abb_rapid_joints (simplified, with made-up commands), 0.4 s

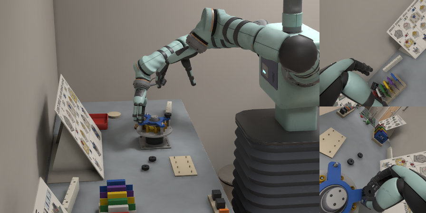R joints 58 65 -66 89 119 -53 -28, 505 -234 118, -1 -2 -100, 40 91 -2, 21, tips 14 23 104, 18 57 105, 3 55 105. L joints 100 88 -70 126 110 -91 91, 436 240 405, 0 0 -100, -100 0 0, 81, tips 13 10 103, 18 -89 104, 3 -90 105. Torso joints 305. Base. Camera 646 1688 859, -11 -94 -34, -99 11 0
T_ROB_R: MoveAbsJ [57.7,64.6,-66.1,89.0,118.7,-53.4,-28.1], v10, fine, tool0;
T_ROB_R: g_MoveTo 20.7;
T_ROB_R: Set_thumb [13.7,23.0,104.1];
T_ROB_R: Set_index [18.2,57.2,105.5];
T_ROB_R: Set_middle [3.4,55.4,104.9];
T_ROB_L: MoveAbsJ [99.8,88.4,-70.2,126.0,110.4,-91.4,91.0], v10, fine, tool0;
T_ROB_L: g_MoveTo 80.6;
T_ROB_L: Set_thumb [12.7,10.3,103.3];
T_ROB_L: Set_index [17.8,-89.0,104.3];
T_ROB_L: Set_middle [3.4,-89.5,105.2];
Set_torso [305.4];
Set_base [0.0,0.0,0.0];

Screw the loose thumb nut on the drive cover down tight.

T_ROB_R: MoveAbsJ [54.0,67.6,-65.9,105.9,67.2,-51.2,50.4], v200, fine, tool0;
T_ROB_R: g_MoveTo 4.9;
T_ROB_R: Set_thumb [14.7,45.1,96.1];
T_ROB_R: Set_index [17.2,41.2,100.0];
T_ROB_R: Set_middle [3.5,49.0,101.9];
T_ROB_L: MoveAbsJ [99.7,88.3,-70.2,126.1,110.2,-91.4,91.1], v10, fine, tool0;
Set_base [-0.1,-0.2,0.0];
